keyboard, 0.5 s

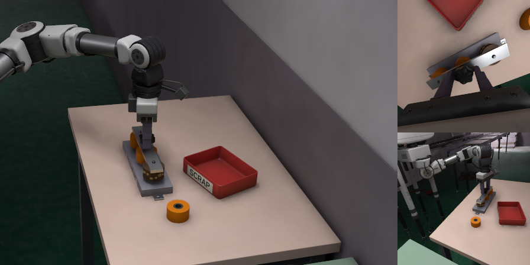R -82 792 1409, 1 100 0, 4 0 -100, 48. Camera 882, 3 48 88, 100 -5 0

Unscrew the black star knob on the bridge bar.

> i1 e58
